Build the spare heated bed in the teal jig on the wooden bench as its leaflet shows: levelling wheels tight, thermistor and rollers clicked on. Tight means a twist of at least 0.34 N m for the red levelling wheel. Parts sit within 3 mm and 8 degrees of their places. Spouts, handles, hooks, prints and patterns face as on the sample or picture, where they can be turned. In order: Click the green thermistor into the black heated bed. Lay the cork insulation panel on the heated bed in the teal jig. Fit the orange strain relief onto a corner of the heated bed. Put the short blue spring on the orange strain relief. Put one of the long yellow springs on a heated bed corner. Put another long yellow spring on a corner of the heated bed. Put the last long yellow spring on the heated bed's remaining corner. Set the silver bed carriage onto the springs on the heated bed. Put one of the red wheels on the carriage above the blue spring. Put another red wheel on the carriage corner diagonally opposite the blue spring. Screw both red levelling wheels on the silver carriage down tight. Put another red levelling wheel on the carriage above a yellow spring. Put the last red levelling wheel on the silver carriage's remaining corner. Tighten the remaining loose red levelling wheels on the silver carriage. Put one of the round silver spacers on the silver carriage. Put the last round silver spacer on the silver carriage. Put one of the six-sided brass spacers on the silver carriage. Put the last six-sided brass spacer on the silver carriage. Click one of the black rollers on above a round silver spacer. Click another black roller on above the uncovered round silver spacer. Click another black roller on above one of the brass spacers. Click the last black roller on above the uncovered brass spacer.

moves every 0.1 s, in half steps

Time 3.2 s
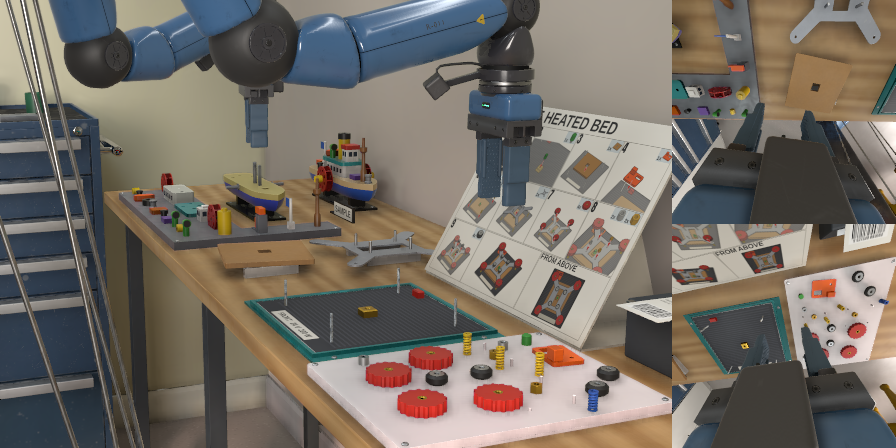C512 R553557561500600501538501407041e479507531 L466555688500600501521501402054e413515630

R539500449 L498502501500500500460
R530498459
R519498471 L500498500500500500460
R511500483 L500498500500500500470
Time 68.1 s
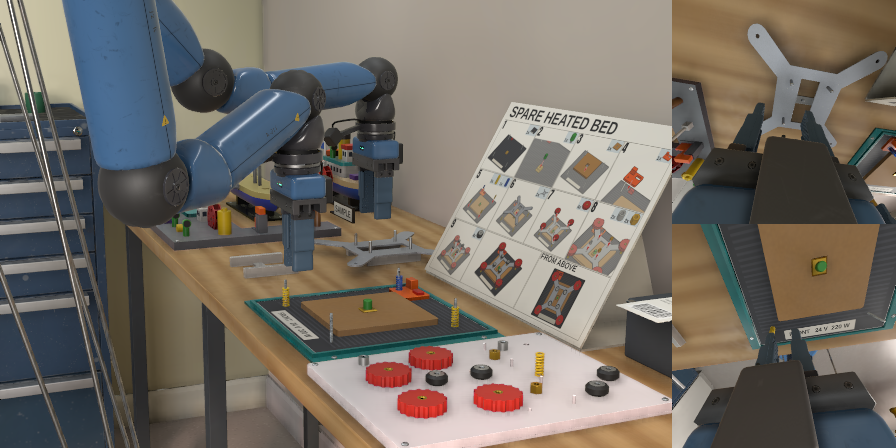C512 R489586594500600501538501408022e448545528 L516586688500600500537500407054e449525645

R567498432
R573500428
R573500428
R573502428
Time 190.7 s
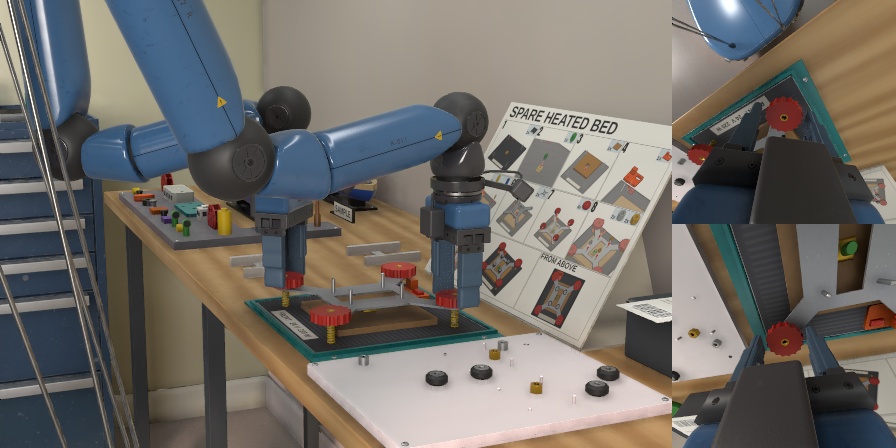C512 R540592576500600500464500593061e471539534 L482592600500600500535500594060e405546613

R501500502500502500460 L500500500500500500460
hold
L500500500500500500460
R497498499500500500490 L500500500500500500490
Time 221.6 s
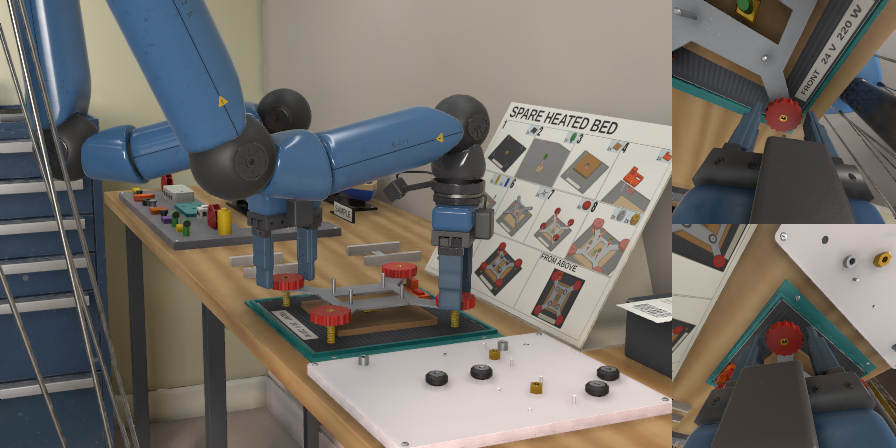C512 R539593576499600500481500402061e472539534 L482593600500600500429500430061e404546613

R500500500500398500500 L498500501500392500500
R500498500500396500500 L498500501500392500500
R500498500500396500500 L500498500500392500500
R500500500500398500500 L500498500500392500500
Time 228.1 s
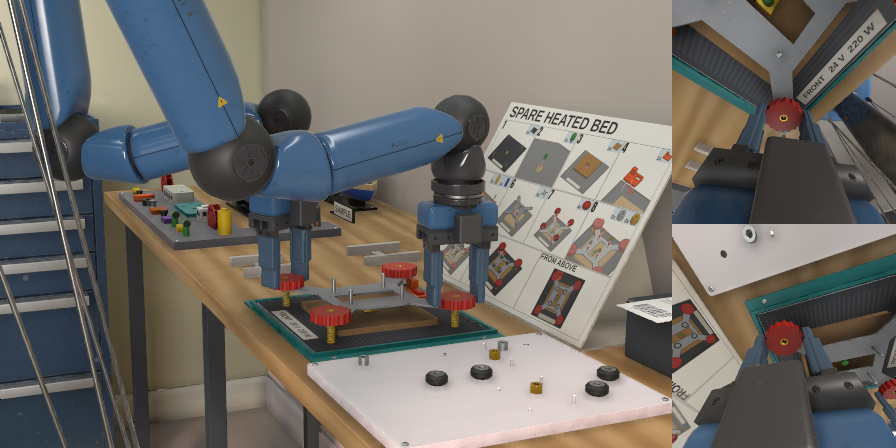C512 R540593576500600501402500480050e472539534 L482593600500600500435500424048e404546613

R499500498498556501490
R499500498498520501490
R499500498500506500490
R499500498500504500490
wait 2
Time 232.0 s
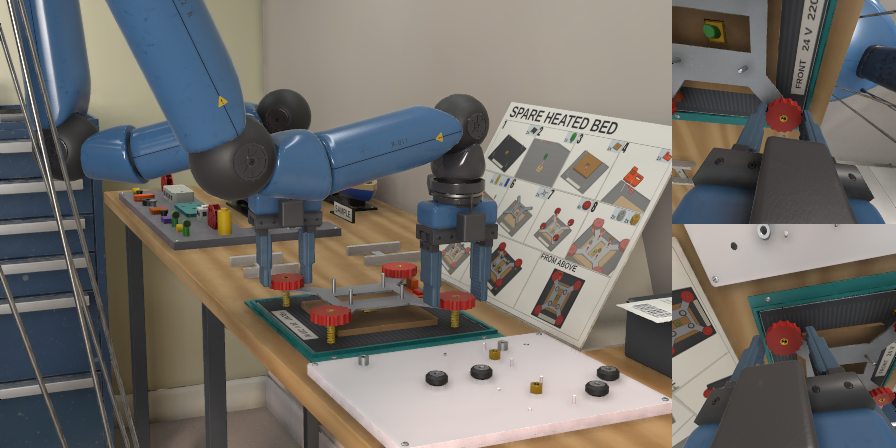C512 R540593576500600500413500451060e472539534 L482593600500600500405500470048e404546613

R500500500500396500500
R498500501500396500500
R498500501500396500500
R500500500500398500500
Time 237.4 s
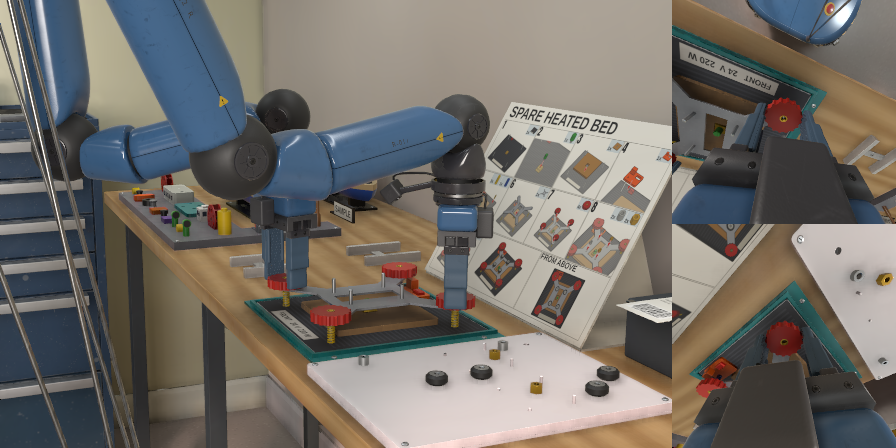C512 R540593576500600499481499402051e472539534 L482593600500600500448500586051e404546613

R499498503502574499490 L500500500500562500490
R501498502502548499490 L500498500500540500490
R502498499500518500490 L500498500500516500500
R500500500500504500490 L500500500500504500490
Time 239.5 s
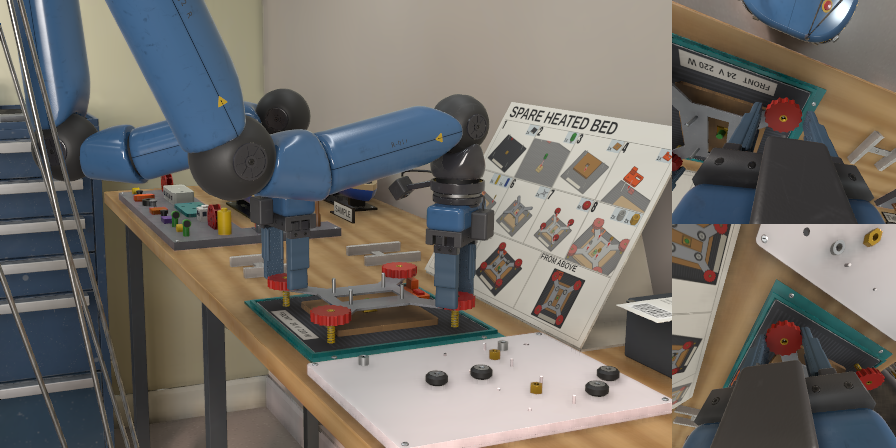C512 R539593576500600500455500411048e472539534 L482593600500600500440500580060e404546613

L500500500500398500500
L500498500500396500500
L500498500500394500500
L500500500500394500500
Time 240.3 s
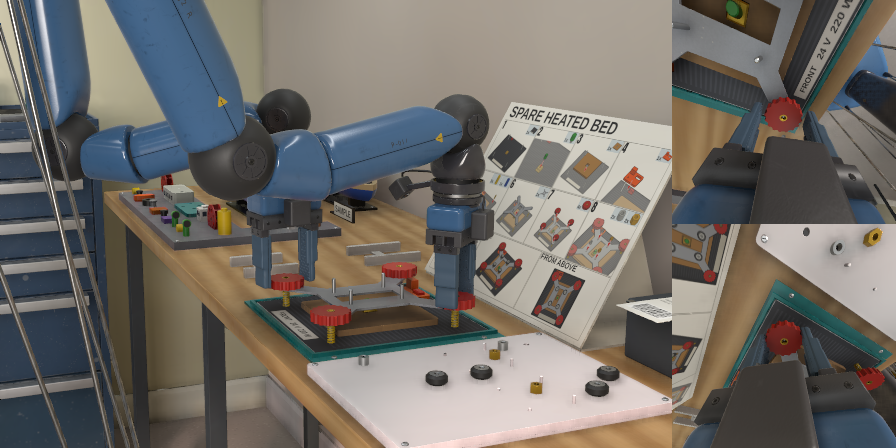C512 R539593576500600500455500411048e472539534 L482593600500600500422500437060e404546613

L500498500500394500500
L500498500500396500500
L500500500500396500500
L499500498500396500500
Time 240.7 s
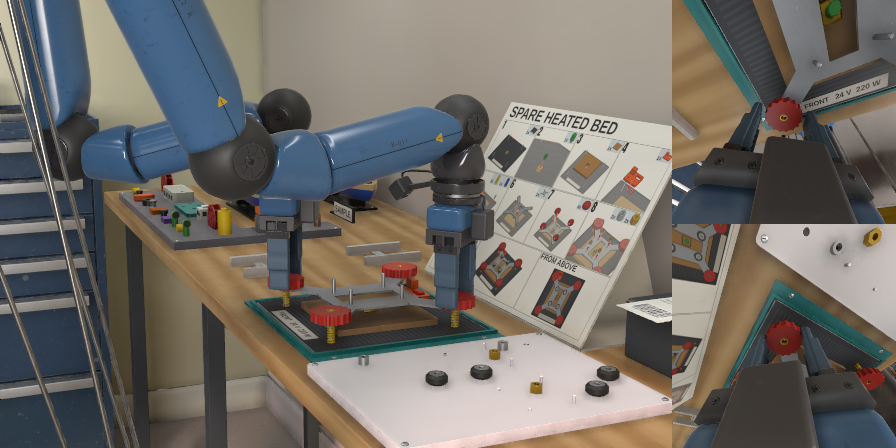C512 R539593576500600500455500411048e472539534 L482593600500600500492500400060e404546613

L499500498500396500500
L500498500500418500500
L500498500500460500500
L500500500
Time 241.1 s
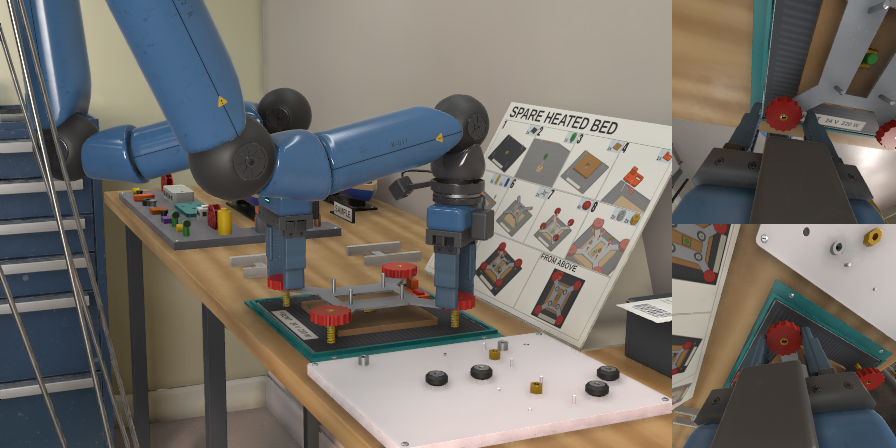C512 R539593576500600500455500411048e472539534 L482593600499600500538500408060e405546613

hold
L500500500500502500460
L500500500500502500460
L500500500500500500460
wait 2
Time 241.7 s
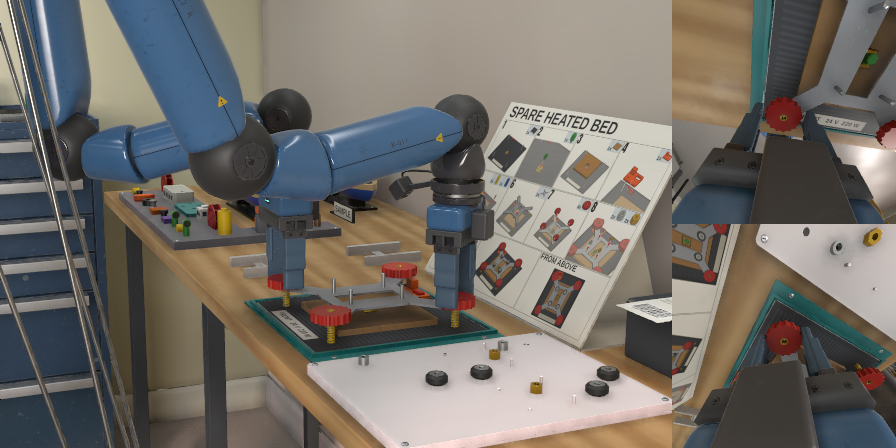C512 R539593576500600500455500411048e472539534 L482593600500600500538500407051e405546613

L500500500500500500460
L500498500500500500490
L500498500500500500490
L500500500500500500490
R500500500500500500500
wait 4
R500500500500540500500 L500500500500530500500
R500500500500582500500 L500500500500562500500
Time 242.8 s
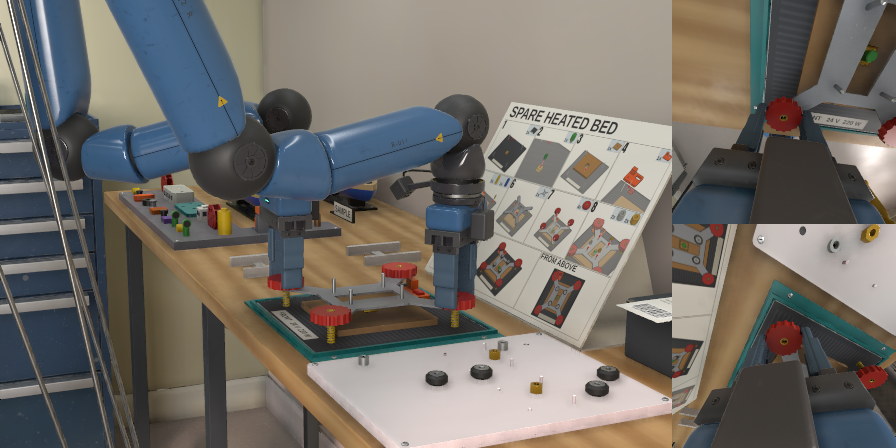C512 R539593576500600500446500416050e472539534 L482593600500600500529500404049e405546613

R502500499500600500490 L500500500500572500500
R500500500500600500490 L497500499500572500490
R500500500500600500490 L500500500500546500490
R500500500500600500500 L500498500500518500490
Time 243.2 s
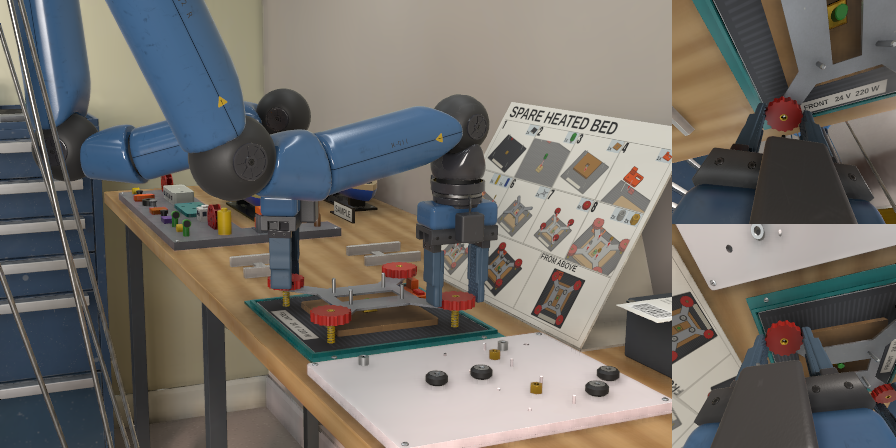C512 R540593576500600500403500474051e472539534 L482593600500600500486500401050e404546613

R499500498500600500500
R499500498500598500490
R497500499500598500490
R498500501500590500490
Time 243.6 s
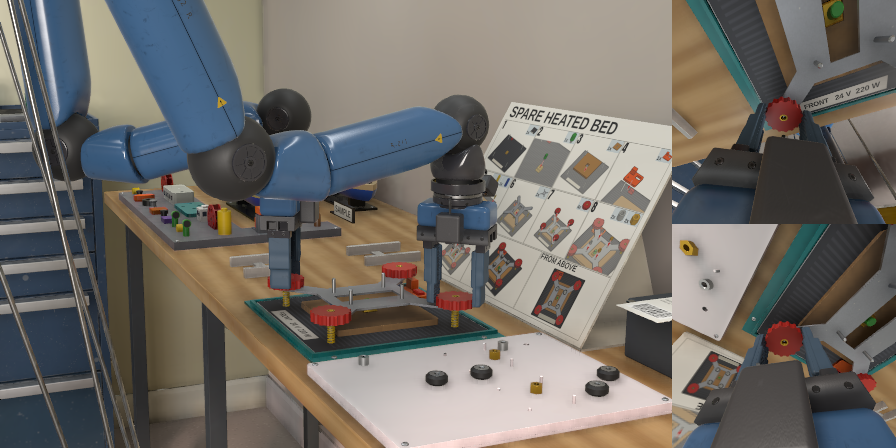C512 R540593576501600500411500546049e471539534 L482593600500600500484500401049e404546613

R498500501501556502490
R498500501501522502490
R498500501500508500490
hold
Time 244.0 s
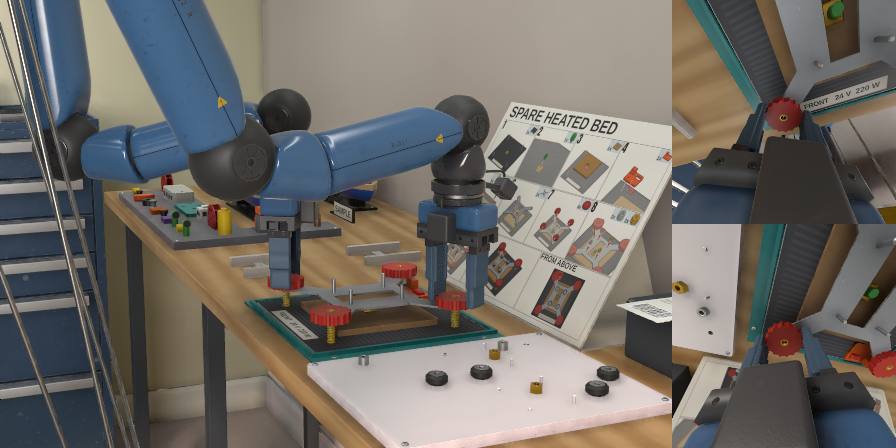C512 R540593576500600501425500566050e471539534 L482593600500600500484500401049e404546613

hold
hold
hold
R498500501500502500511
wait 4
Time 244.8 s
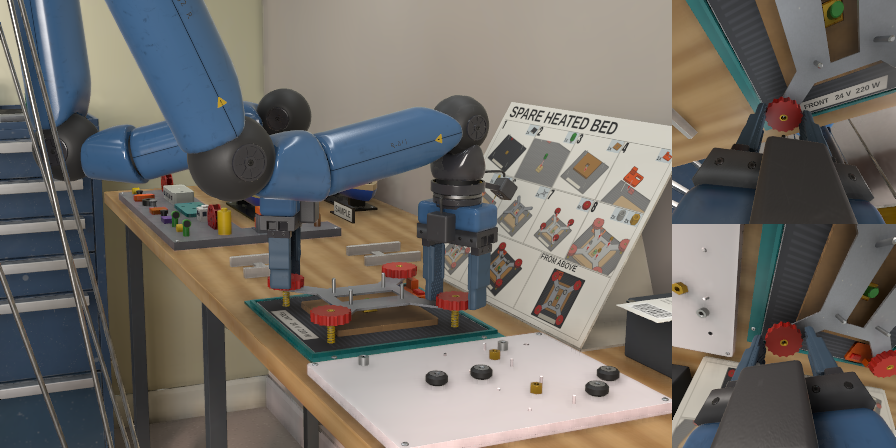C512 R540593576500600501425500566061e471539534 L482593600500600500484500401049e404546613

hold
R500498500500478500500
R500498500500436500500
R500498500500406500500
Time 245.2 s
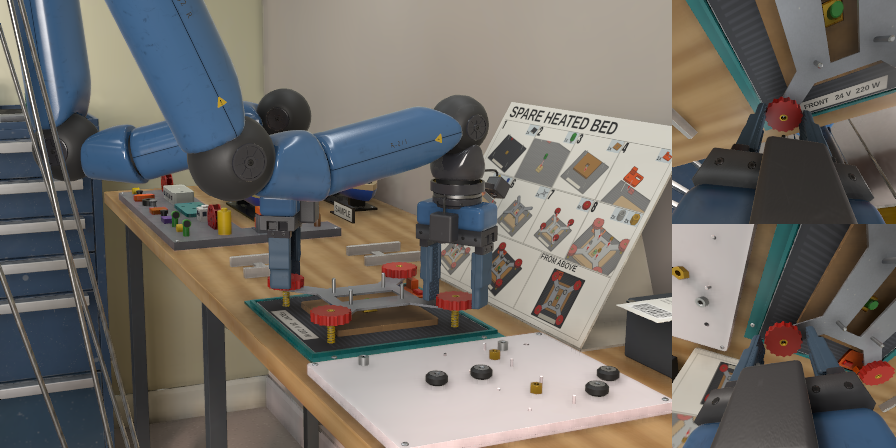C512 R540593576500600501412500548061e471539534 L482593600500600500484500401049e404546613

R500500500500398500500
R500500500500398500500
R499498498500398500500
R499498498500398500500
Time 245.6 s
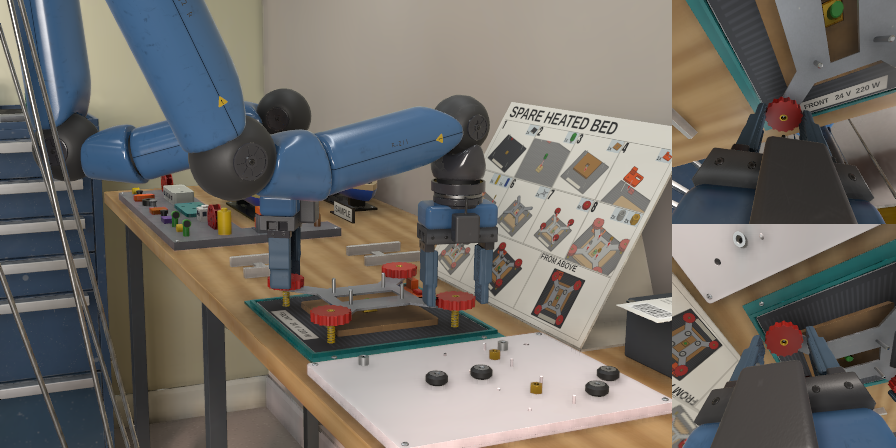C512 R540593576500600500404500472061e472539534 L482593600500600500484500401049e404546613

R500500500500398500500
R500500500500398500500
R498498501500398500500
R498498501500398500500
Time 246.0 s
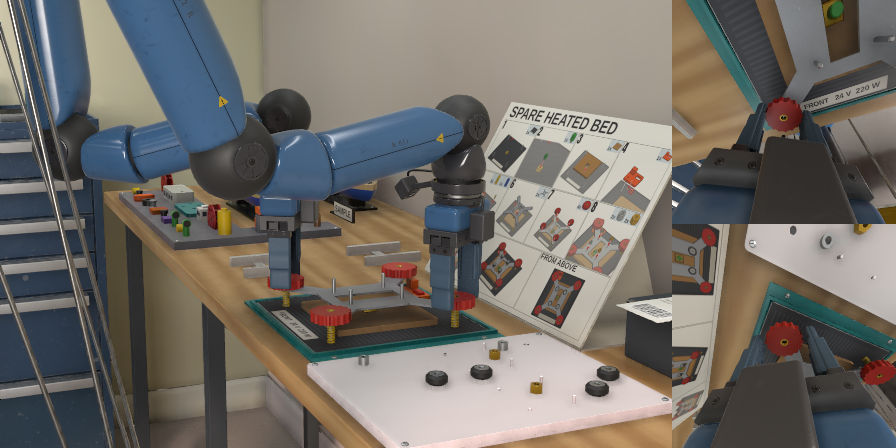C512 R540593576500600500452500412061e472539534 L482593600500600500484500401049e404546613

R500500500500398500500
R500500500500398500500
R499498498500400500500
R499498498500398500500
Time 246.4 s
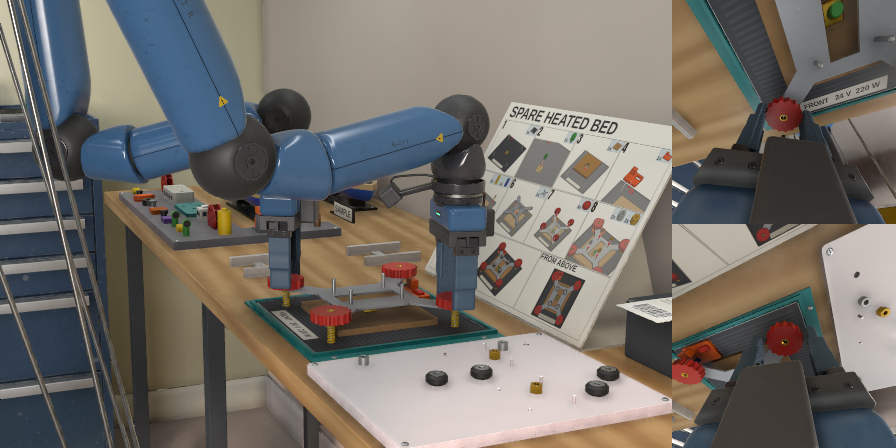C512 R540593576500600500528500404061e472539534 L482593600500600500484500401049e404546613

R500500500500398500500
R500500500500398500500
R500498500500398500500
R500498500500398500500
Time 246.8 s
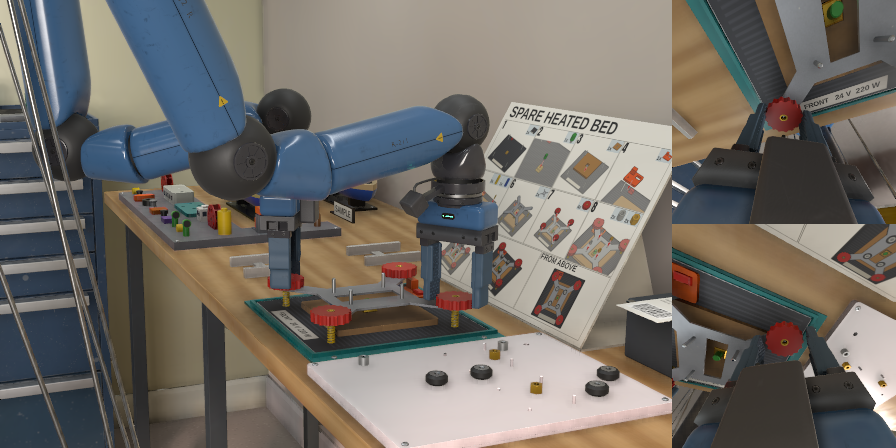C512 R540593576500600500588500452061e472539534 L482593600500600500484500401049e404546613

R500500500500398500500
R500500500500422500500
R498498501500464500500
hold
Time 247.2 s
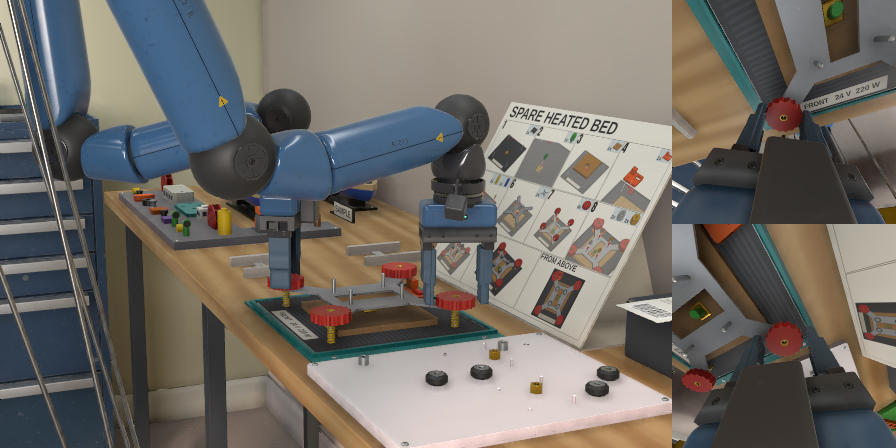C512 R540593576500600500600500505061e472539534 L482593600500600500484500401049e404546613

R499500498
R499500498500500500460
R500500500500500500460
R500500500500500500460
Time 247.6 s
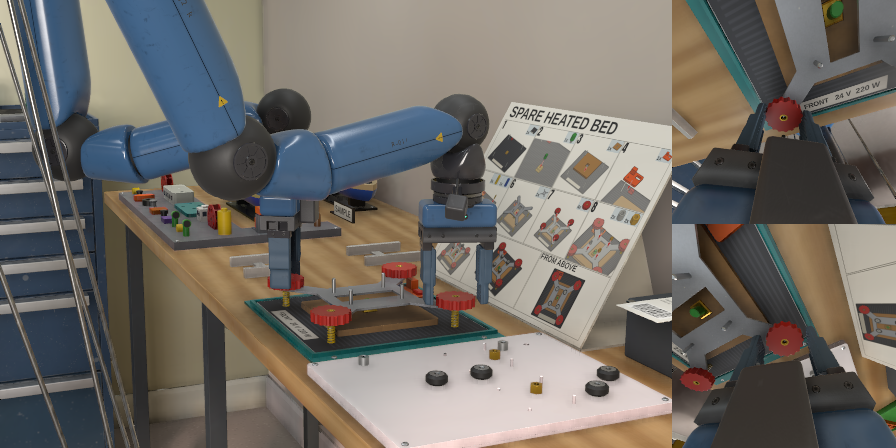C512 R540593576500600500600500506061e472539534 L482593600500600500484500401049e404546613

hold
hold
R498498501500500500460
R498498501500500500490
R498498501500500500490
R498498501500500500490
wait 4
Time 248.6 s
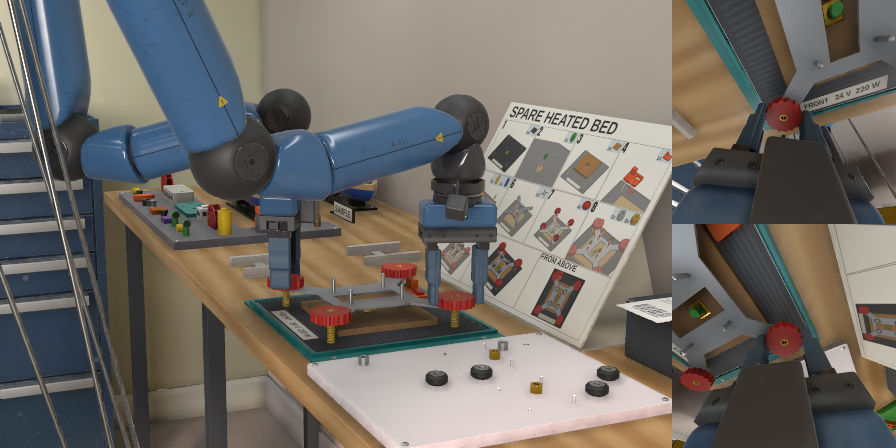C512 R540593576500600500600500506048e472539534 L482593600500600500484500401049e404546613

R500500500500540500500 L500500500500530500500
R500500500500580500500 L500500500500562500500
R499500498500598500490 L498500501500572500500
R497500499500600500490 L498500501502572499490
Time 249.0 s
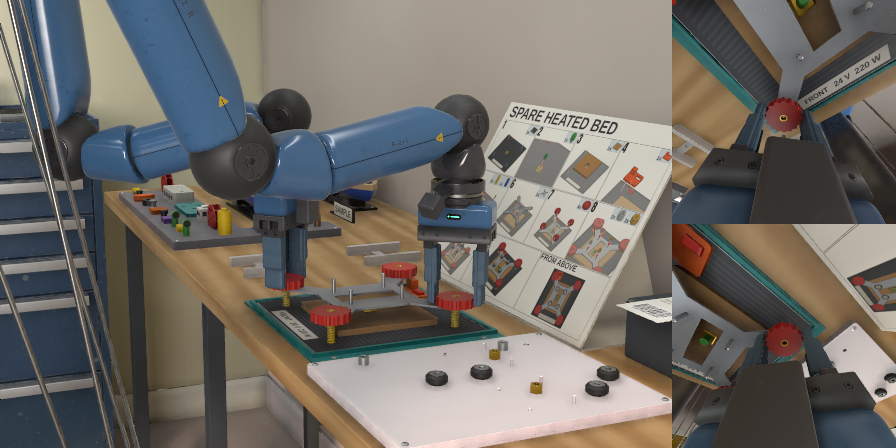C512 R540593576500600500592500461050e472539534 L482593600500600500451500413051e404546613

R497500499500598500490 L500500500502546499490
R498500501500590500490 L500498500500518500490
R498498501500558500500 L498498501500506500490
R498498501500522500500 L498498501500502500490
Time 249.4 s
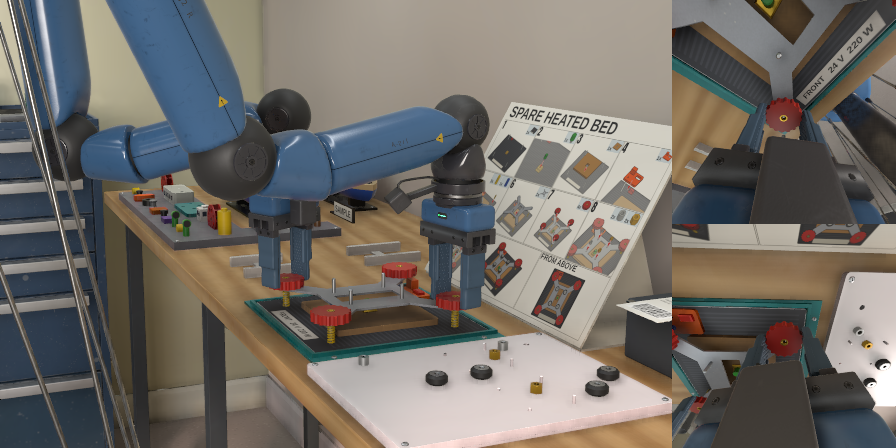C512 R540593576500600500554500416049e472539534 L482593600500600500434500425049e404546613

R500498500500504500490 L500498500500500500490
R500498500500502500490
R500498500500502500490
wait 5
R499496503
hold
hold
hold
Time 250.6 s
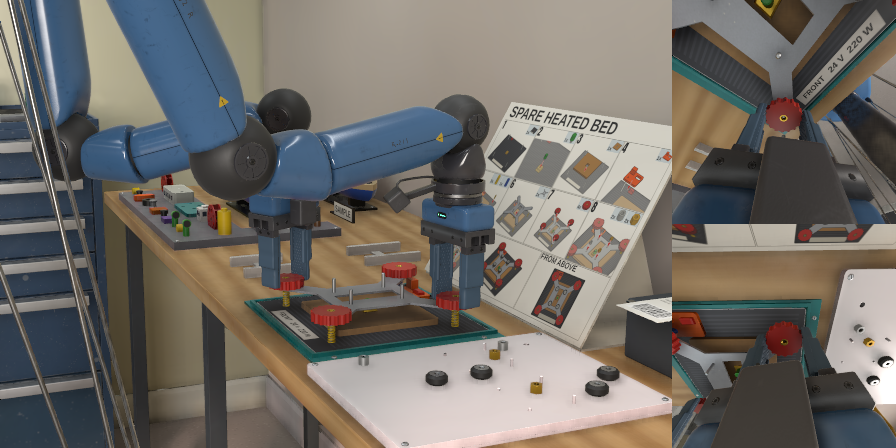C512 R540593576500600499553500415048e472539534 L482593600500600500434500425048e404546613

R498496501500540500500 L499498498500530500500
R498496501500578500500 L499498498500560500500
R498498501500596500490 L498500501500576500500
R498498501500598500490 L498500501500574500490
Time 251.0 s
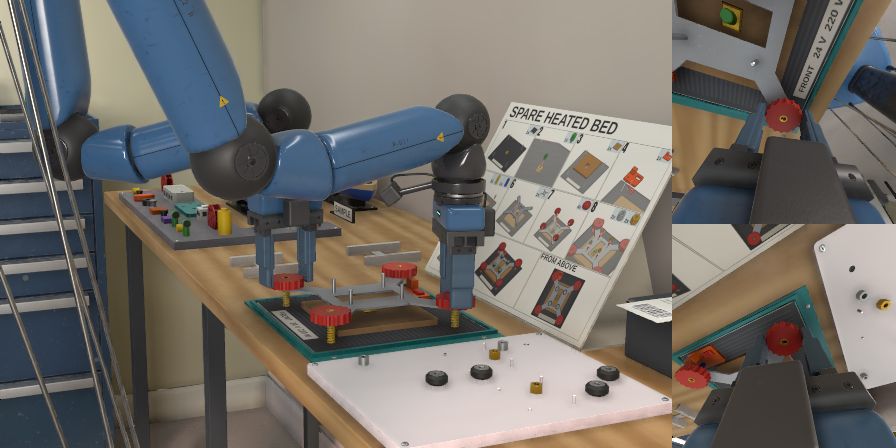C512 R540593576500600500502500400049e472539534 L482593600500600500410500457050e404546613

R498498501500596500490 L498500501502546499490
R498498501500596500500 L498500501502518499490
R500500500500596500500 L498500501500504500490
R500500500500592500500 L498500501500502500490
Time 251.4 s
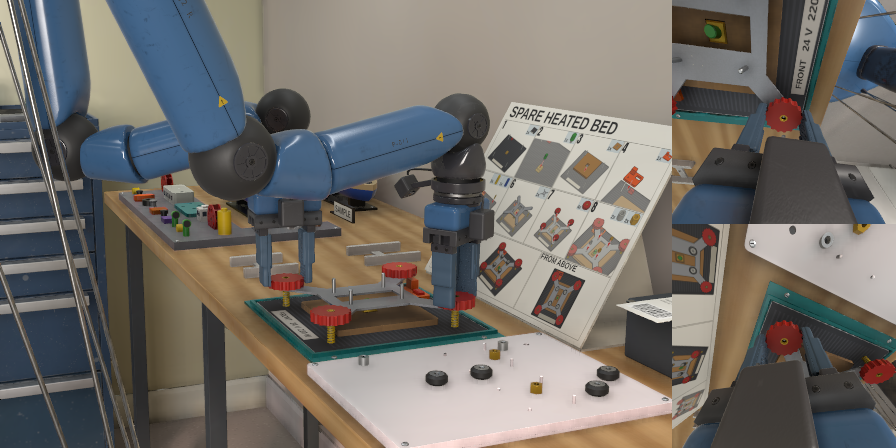C512 R540593576500600500438500422051e472539534 L482593600500600500405501469049e404546613

R500500500500594500500 L498500501500502500490
R500500500500596500500
R498500501500594500500
R498500501498588501500
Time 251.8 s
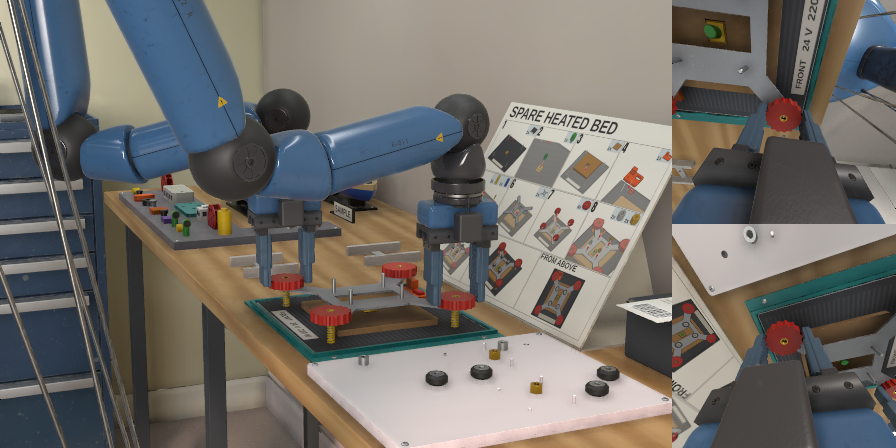C512 R540593576500600501402500480051e472539534 L482593600501600500405501469048e404546613

R500498500500556500500
R499498498500520500500
R497498499500504500490
R498498501500502500490
R498498501500502500490
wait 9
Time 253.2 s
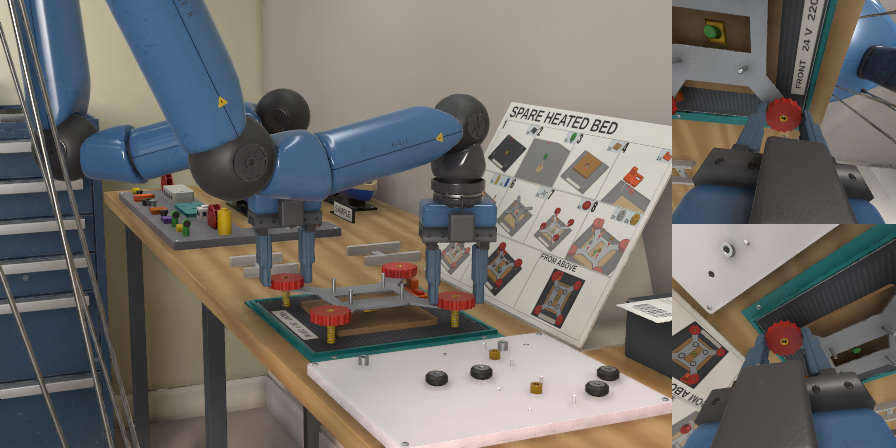C512 R540593576500600501400500496048e472539534 L482593600501600500405501470048e404546613

R498498501500532500500 L498500501501532502500
R498498501500562500500 L498500501501562502500
R499500498500576500490 L499500498500576500490
R497500497500572500490 L499498498500572500490
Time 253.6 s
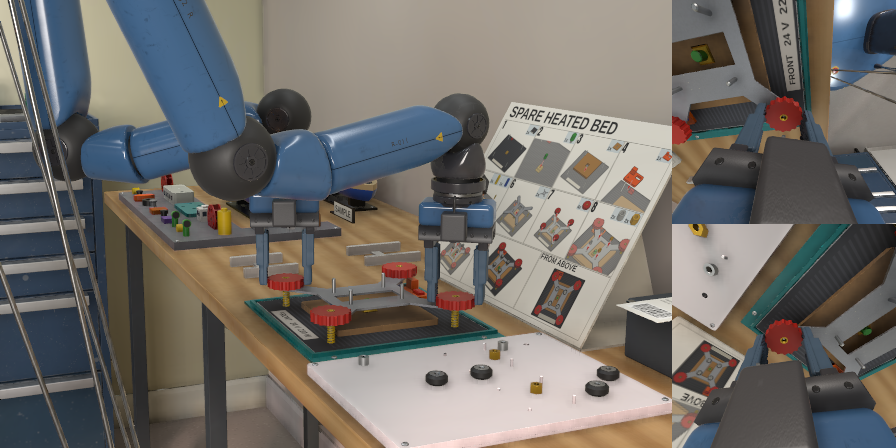C512 R540593576500600501405500530051e472539534 L482593601500600500400500504051e404546613

R497500497500546500490 L499498498500546500490
R497500499501518502490 L500498500500518500490
L500498500500504500490
L500498500500502500490
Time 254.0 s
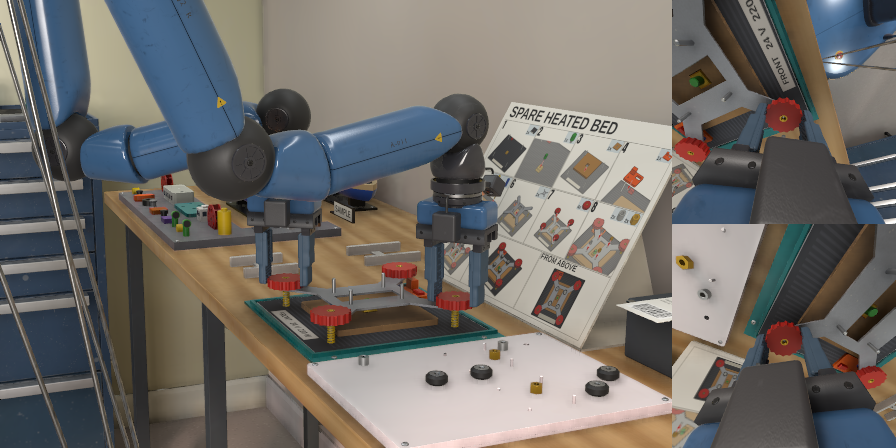C512 R540593576501600501412500548048e471539534 L482593600500600500403500523048e404546613

L500498500500502500490
hold
hold
hold
R498498501500504500512
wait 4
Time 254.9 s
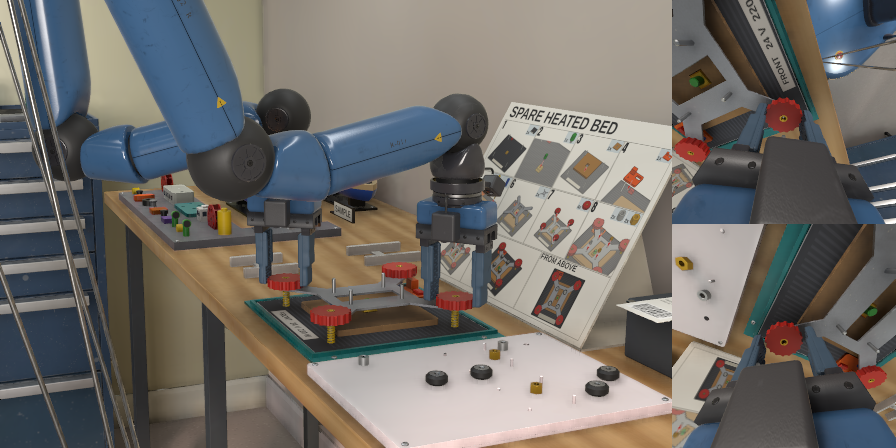C512 R539593576500600501413500549060e471539534 L482593600500600500403500523048e404546613

hold
R500500500500494500500
R500500500500456500500
R500500500500416500500
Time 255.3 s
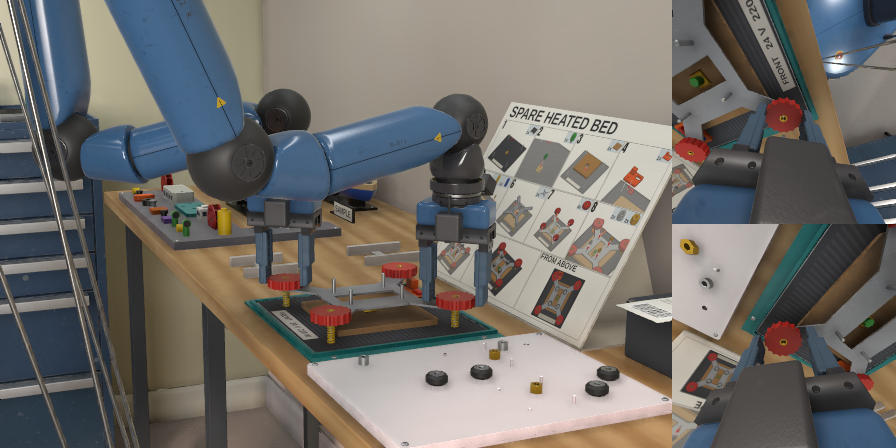C512 R539593576500600501404500527060e471539534 L482593600500600500403500523048e404546613

R500498500500400500500
R500498500500398500500
R500500500500396500500
R500500500498396501500
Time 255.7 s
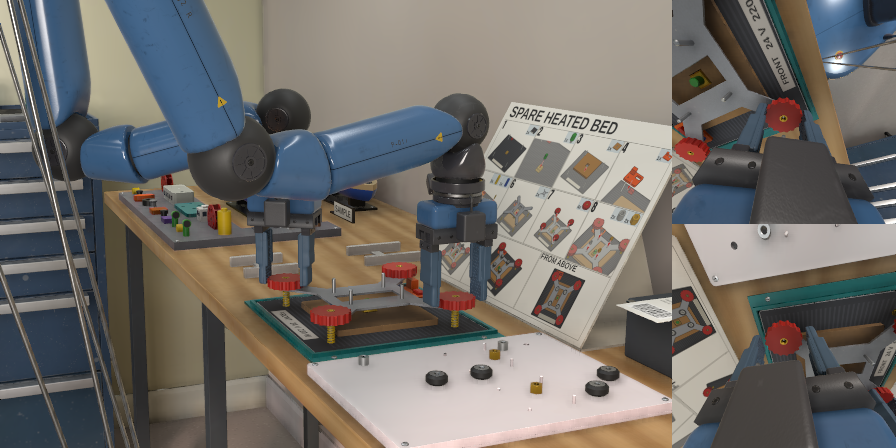C512 R539593576500600500413500451060e472539534 L482593600500600500403500523048e404546613

R500500500500398500500
R500500500500398500500
R500498500500396500500
R500498500500396500500
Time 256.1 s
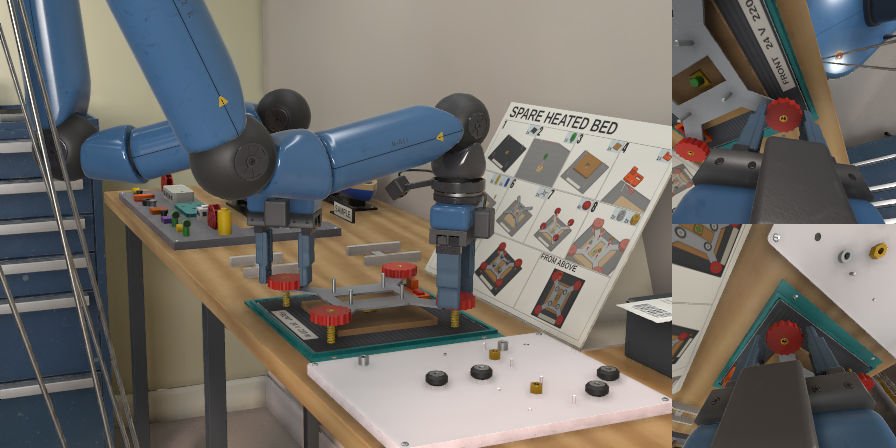C512 R540593576500600500474500403060e472539534 L482593600500600500403500523048e404546613

R500500500500396500500
R500500500500396500500
R500498500500396500500
R500498500500398500500
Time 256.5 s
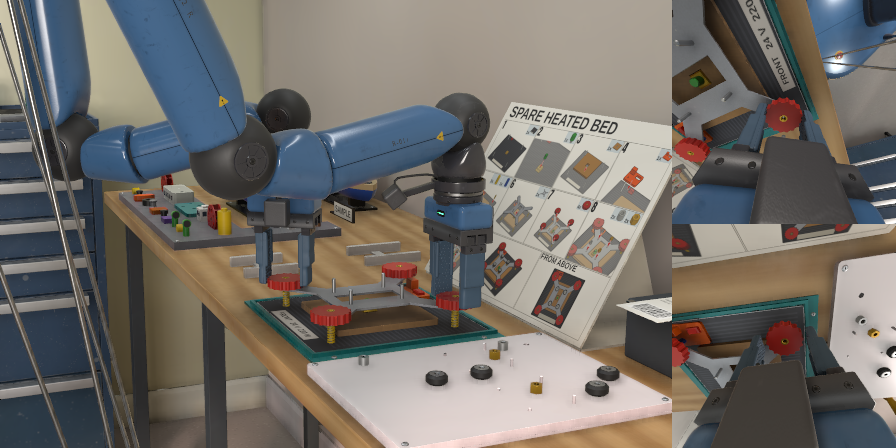C512 R540592576500600500551500414060e472539534 L482593600500600500403500523048e404546613

R498500501500398500500
R498500501500404500500
R499500498500440500500
R499500498500480500500
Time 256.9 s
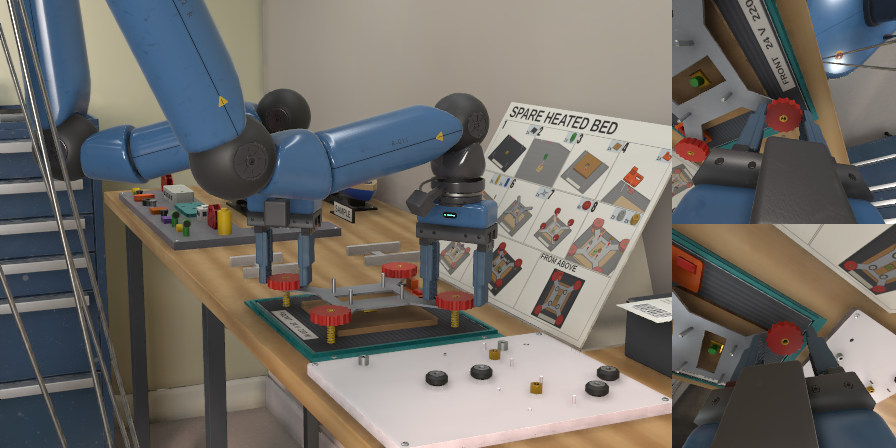C512 R539593576500600500589500455060e472539534 L482593600500600500403500524048e404546613

R500500500
R500498500500500500460
R500498500500500500460
R500500500500500500460
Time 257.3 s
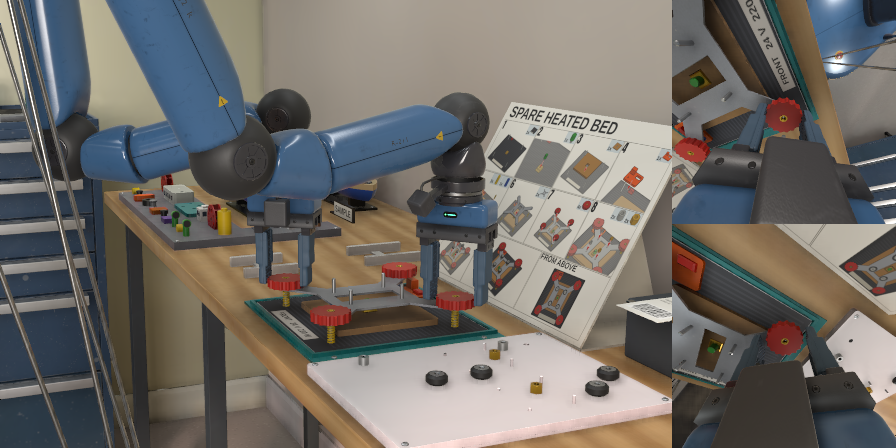C512 R540592576500600500589500455052e472539534 L482593600500600500403500524048e404546613

hold
R498500501500500500460
R498500501500500500490
R498500501500500500490
R498500501500500500490
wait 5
R498500501500530500500 L500500500500532500500
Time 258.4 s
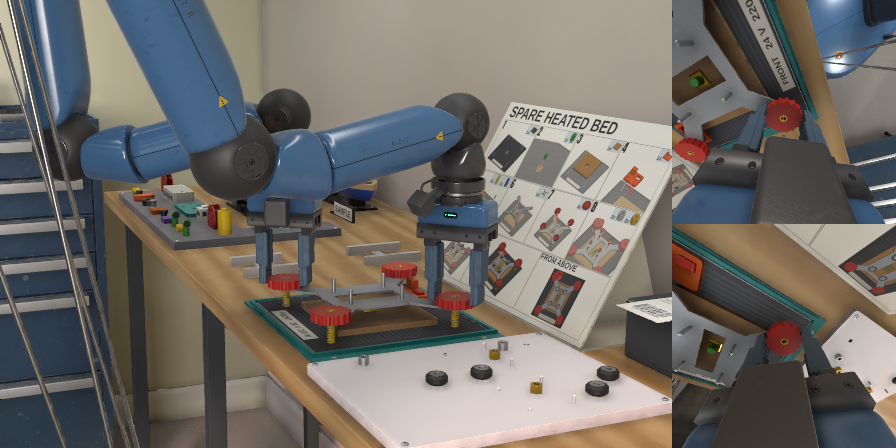C512 R540593576500600500588500453049e472539534 L482593600500600500403500526049e404546613

R498502501500562500500 L500500500500562500500
R497502499500576500500 L500500500500576500490
R497502499500574500490 L500498500500572500490
R498502501501548502490 L500498500500546500490
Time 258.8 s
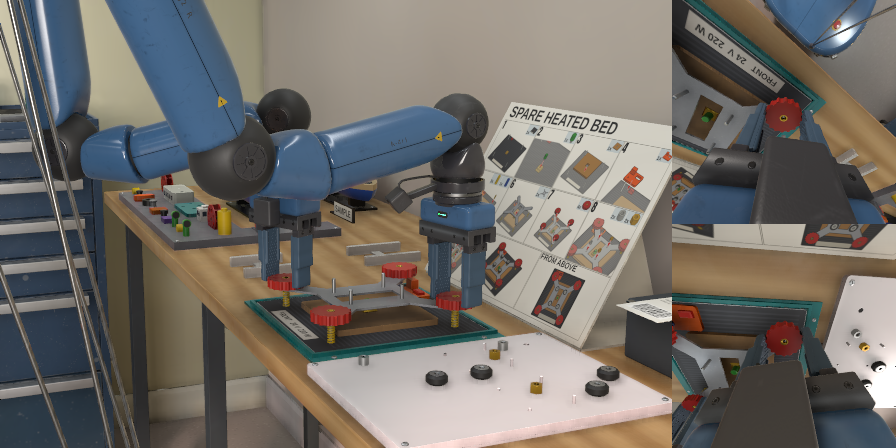C512 R540593576500600499556499417049e472539534 L482593600500600500427500568049e404546613

R498502501501518502490 L500500500500518500490
R498500501500504500490
R498500501500502500490
R498502501500502500490
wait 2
R498500501500534500500 L500500500500530500500
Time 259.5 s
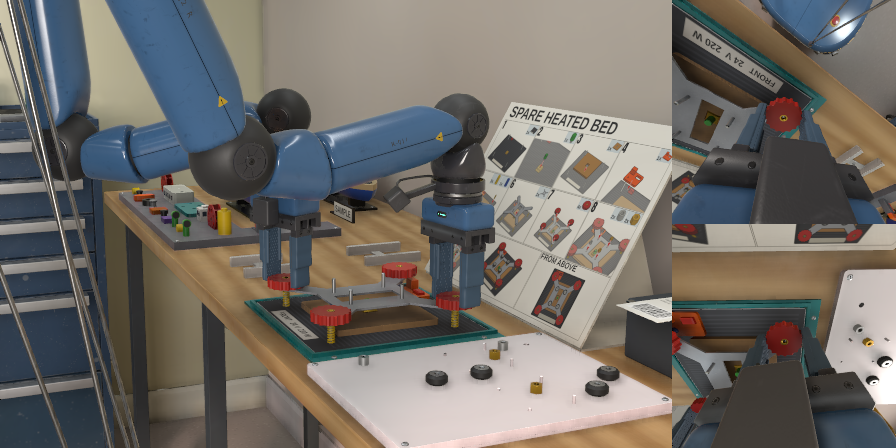C512 R540593576500600500553500415048e472539534 L482593600500600500429500570048e404546613

R498500501500564500500 L500500500500556500500
R498500501501576502490 L499500498500566500490
R498500501501572502490 L499500498500562500490
R501500502500546500490 L500498500500540500490
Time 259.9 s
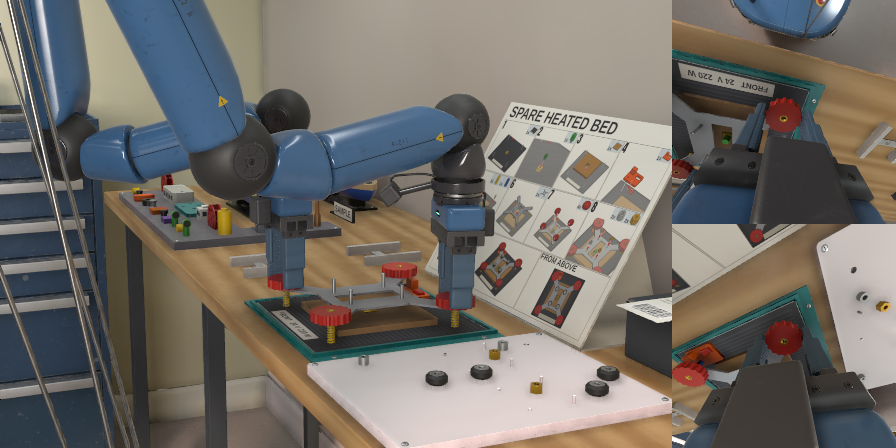C512 R539593576499600500508500400050e472539534 L482593600500600500463500593050e404546613

R501500502500518500490 L500498500500516500500
L500498500500504500490
L500498500500502500490
L500498500500500500490
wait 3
L502498499500500500512
hold
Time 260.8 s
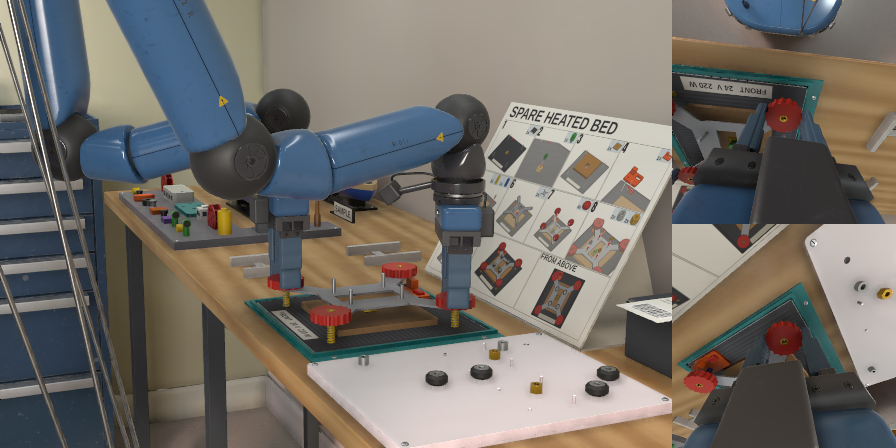C512 R539593576499600499501499400048e472539534 L482593600500600500469500595048e404546613

hold
L500500500
L498502501500494500500
L498500501500456500500
